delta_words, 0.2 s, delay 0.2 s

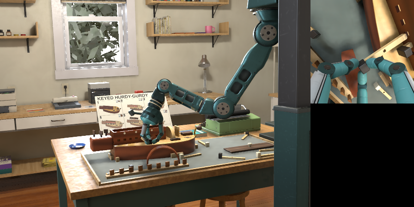R -35 387 1540, -10 97 24, 65 -11 75, 17, tips 0 -16 152, 15 9 152, -14 8 152. Base. Camera 503, 0 14 99, 100 3 0

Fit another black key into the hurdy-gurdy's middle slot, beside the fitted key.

R left 3 away 8 close 15t500511495i490494495m512490493 B500500500
